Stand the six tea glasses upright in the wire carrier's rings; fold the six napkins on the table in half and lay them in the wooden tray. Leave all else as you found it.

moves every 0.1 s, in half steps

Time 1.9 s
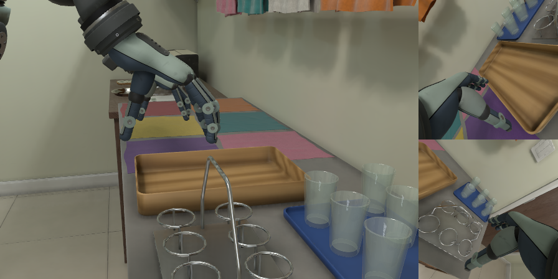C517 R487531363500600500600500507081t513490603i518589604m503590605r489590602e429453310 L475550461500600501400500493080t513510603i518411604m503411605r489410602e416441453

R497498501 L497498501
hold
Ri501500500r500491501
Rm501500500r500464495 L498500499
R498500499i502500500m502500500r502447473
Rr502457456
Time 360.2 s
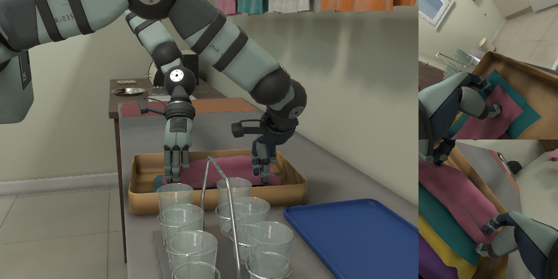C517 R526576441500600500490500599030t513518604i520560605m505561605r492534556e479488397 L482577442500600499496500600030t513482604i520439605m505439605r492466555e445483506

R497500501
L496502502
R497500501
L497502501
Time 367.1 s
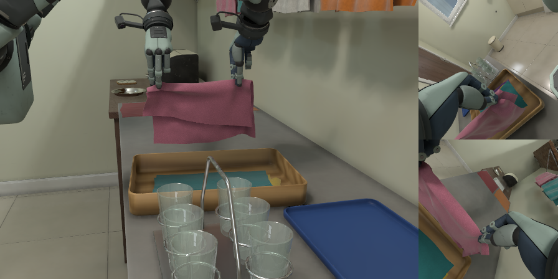C517 R515532467500600500481500598000t514535606i521542605m506541607r492536547e466464407 L472532460500600500483500599000t511466605i518465603m505459607r491463547e418453527

R472496565500498500500 L475496564501496498500
R472496565 L473496563
R473496563 L473496563502498501500
R476496555501498498500 L477496556502498501500
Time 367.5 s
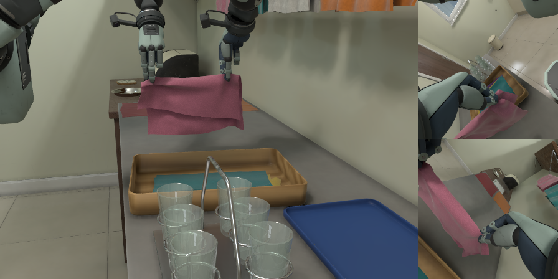C517 R509531483500600500480500598000t514535606i521542605m506541607r492536547e464464415 L465531476500600500481500598000t511466605i518465603m505459607r491463547e408452535

R479498546 L482496545
R485498533 L486498531500498500500
R489498522502500501500 L489498522
R494498510 L494498510
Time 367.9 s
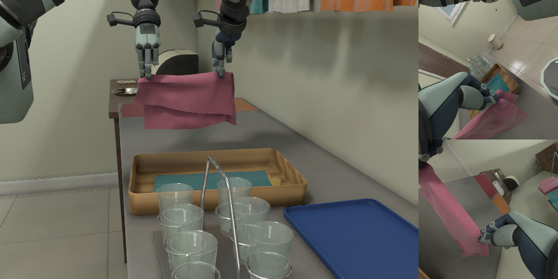C517 R506531491501600500479500598000t514535606i521542605m506541607r492536547e464465419 L462531483500600500479500598000t511466605i518465603m505459607r491463547e403452540

hold
hold
hold
hold
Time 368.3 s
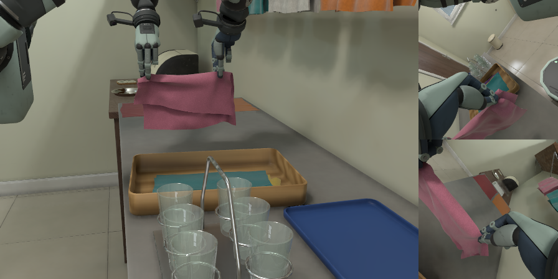C517 R506531492500600500479500598000t514535606i521542605m506541607r492536547e464465420 L462531484500600500480500598000t511466605i518465603m505459607r491463547e402452540

hold
R498498496
R499498495 L499500497
hold
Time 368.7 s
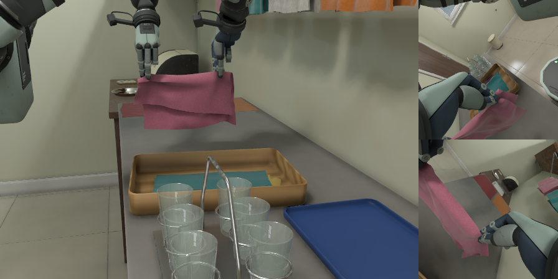C517 R506531491500600500479500598000t514535606i521542605m506541607r492536547e464465419 L462531484500600500479500598000t511466605i518465603m505459607r491463547e403452540

hold
hold
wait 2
B500503500
B501513499
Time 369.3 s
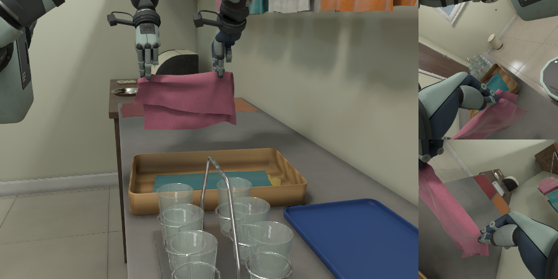C517 R506531491500600500479500598000t514535606i521542605m506541607r492536547e464465420 L462531484500600500479500598000t511466605i518465603m505459607r491463547e402452540

B502527499
B503540498
B503549498
B504555498
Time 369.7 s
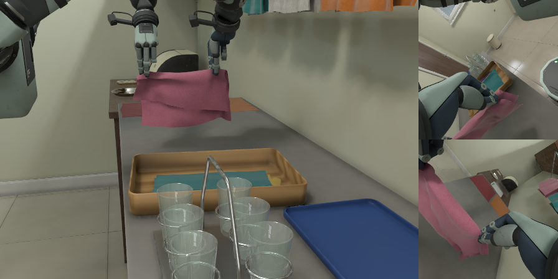C517 R502531506500600500480500598000t514535606i521542605m506541607r492536547e460465435 L459531499500600500480500598000t511466605i518465603m505459607r491463547e399452555

L497498498 B504556498
B504553497
B503547497
B503537498
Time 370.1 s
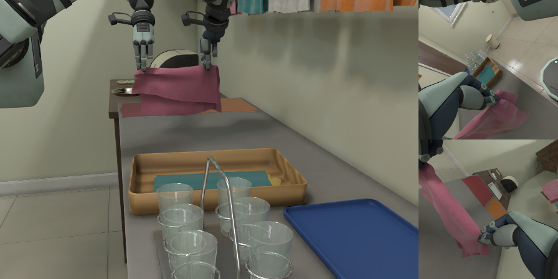C517 R497531528500600500480500598000t514535606i521542605m506541607r492536547e455465456 L454531521500600500481501598000t511466605i518465603m505459607r491463547e395452577

B502525499
B501511500
L501498491
hold
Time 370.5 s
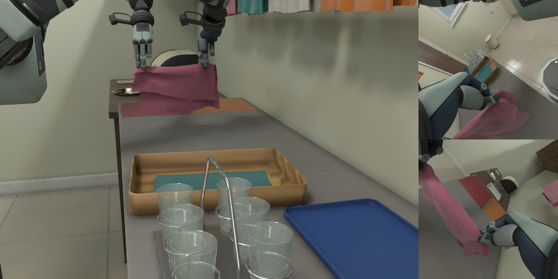C517 R496531534500600500481500598000t514535606i521542605m506541607r492536547e453465462 L453531528500600499481501598000t511466605i518465603m505459607r491463547e394452583

R498498496
hold
hold
hold
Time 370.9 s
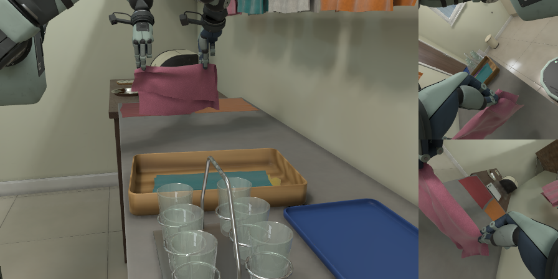C517 R496531533500600500481500598000t514535606i521542605m506541607r492536547e453465462 L453531527500600500481500598000t511466605i518465603m505459607r491463547e394452583

hold
hold
hold
hold
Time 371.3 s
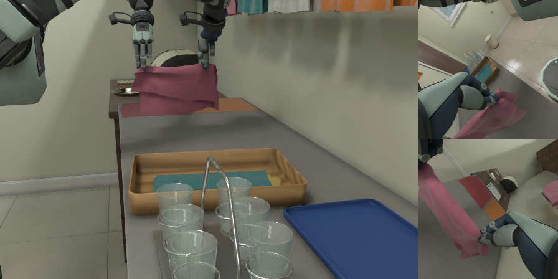C517 R496531533500600500481500598000t514535606i521542605m506541607r492536547e453465462 L453531527500600500481500598000t511466605i518465603m505459607r491463547e394452584

hold
hold
hold
hold
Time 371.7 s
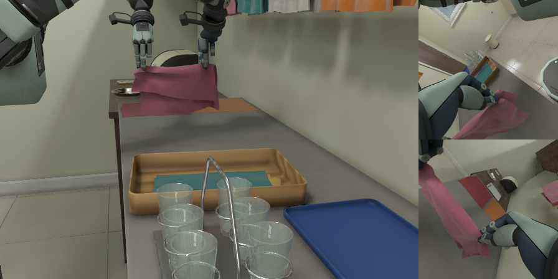C517 R496531533500600500481500598000t514535606i521542605m506541607r492536547e453465462 L453531527500600500481500598000t511466605i518465603m505459607r491463547e394452584

hold
hold
hold
hold
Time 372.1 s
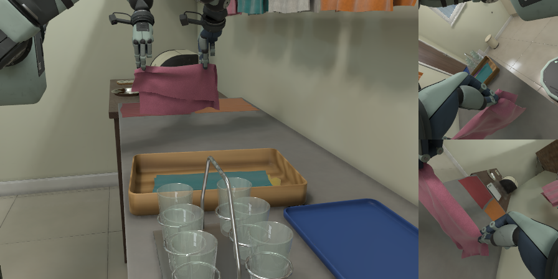C517 R496531533500600500481500598000t514535606i521542605m506541607r492536547e453465462 L453531527500600500481500598000t511466605i518465603m505459607r491463547e394452584

hold
hold
hold
hold
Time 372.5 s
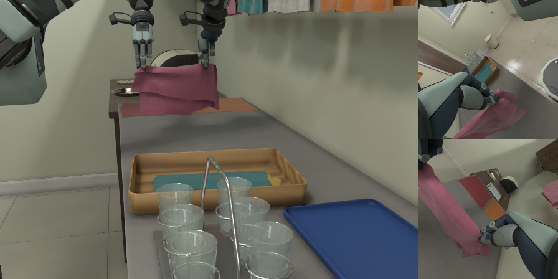C517 R496531533500600500481500598000t514535606i521542605m506541607r492536547e453465462 L453531527500600500481500598000t511466605i518465603m505459607r491463547e394452584

hold
hold
hold
hold
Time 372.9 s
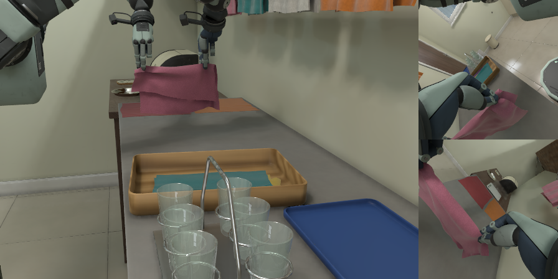C517 R496531533500600500481500598000t514535606i521542605m506541607r492536547e453465462 L453531527500600500481500598000t511466605i518465603m505459607r491463547e394452584

hold
R496504502 L498504503
R496510507 L496510507
R496516514 L494518513
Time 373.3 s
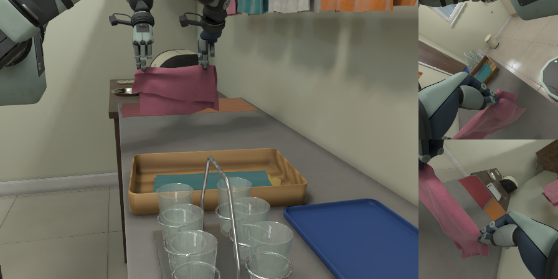C517 R496532534500600500481500598000t514535606i521542605m506541607r492536547e453466463 L453532528500600500481500598000t511466605i518465603m505459607r491463547e394453584

R493522519500498500500 L495524516500498500500
R492530521 L495530520
R495536520 L496536518
R498540508 L497542505
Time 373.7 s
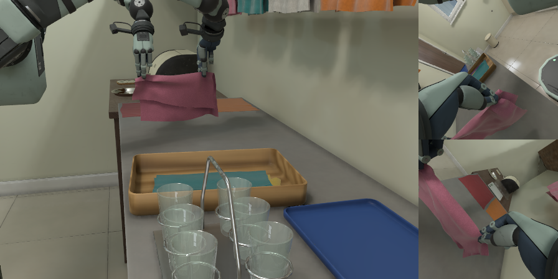C517 R495538539500600500480500598000t514535606i521542605m506541607r492536547e455470467 L452539532500600500480500598000t511466605i518465603m505459607r491463547e395455586

R500542493 L501544491
R502540478 L502540478502498501500
R503538469 L504538470
R504536467 L504536467
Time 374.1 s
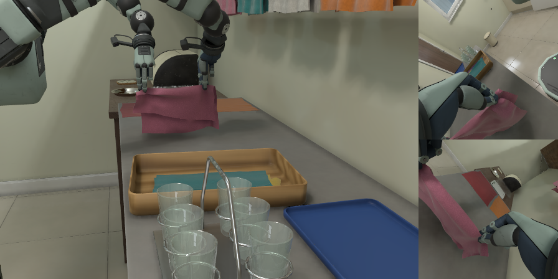C517 R496547536500600500480500598000t514535606i521542605m506541607r492536547e456472467 L453548529499600501479499598000t511466605i518465603m505459607r491463547e402458584

R504536467 L504534467
R504534467 L504534467498500499500
R505532465 L505534465
R506530464 L506532464
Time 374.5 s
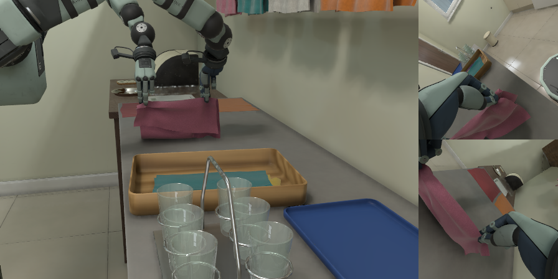C517 R497555529500600500480500598000t514535606i521542605m506541607r492536547e458474464 L454556522500600500479500598000t511466605i518465603m505459607r491463547e410461580

R505532461 L505530461
R505530461 L505530461
R505530461 L504528463
R506530464 L504530463
